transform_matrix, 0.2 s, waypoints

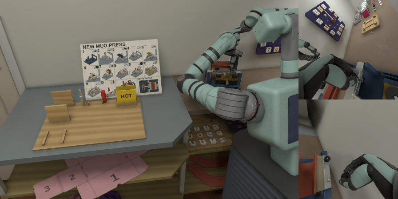R 614 -164 210, 0 1 -100, 98 17 0, 16, tips 14 25 104, 17 53 105, 3 54 105. L 505 -87 132, 0 0 -100, -46 89 0, 13, tips 21 -27 103, 18 -54 105, 3 -51 104. Base. Camera -401 745 688, 78 -30 -54, -38 -93 -3
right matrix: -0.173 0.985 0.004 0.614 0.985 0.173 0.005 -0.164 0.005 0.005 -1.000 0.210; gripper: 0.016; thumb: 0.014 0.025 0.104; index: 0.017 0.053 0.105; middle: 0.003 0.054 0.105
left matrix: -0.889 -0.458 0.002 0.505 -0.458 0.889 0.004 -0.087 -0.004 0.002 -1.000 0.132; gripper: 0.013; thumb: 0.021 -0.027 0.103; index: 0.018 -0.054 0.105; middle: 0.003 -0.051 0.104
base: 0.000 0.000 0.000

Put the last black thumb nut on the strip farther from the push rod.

right matrix: -0.173 0.985 0.004 0.614 0.985 0.173 0.004 -0.164 0.003 0.005 -1.000 0.210; gripper: 0.001; thumb: 0.013 0.037 0.100; index: 0.017 0.047 0.104; middle: 0.004 0.049 0.103
left matrix: -0.892 -0.453 0.002 0.504 -0.453 0.892 0.006 -0.086 -0.005 0.005 -1.000 0.133; gripper: 0.011; thumb: 0.021 -0.026 0.103; index: 0.018 -0.055 0.105; middle: 0.003 -0.052 0.104
